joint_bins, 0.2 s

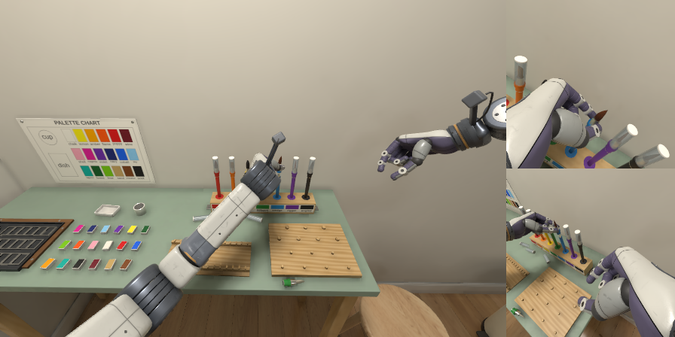R joints 71 60 -44 76 108 -83 12, 585 -333 262, -25 57 -79, 95 31 -8, 13, tips 15 27 125, 15 67 126, 6 43 74, -10 40 66, -21 39 59. L joints 51 -1 -42 83 -7 -68 111, 725 -74 187, 58 -65 -50, -75 -66 0, 2, tips 16 -35 124, 16 -58 126, 6 -45 65, -10 -42 58, -22 -41 52. Torso joints 626. Base. Camera 139 1 557, 84 1 -55, 1 -100 0

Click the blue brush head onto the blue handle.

128 128 128 128 128 128 128 34 128 128 128 128 128 128 128 128 128 128 128 128 128 128 128 128 128 128 128 128 128 128 0 128 128 128 128 128 128 128 128 128 128 128 128 128 128 128 128 128 128 128
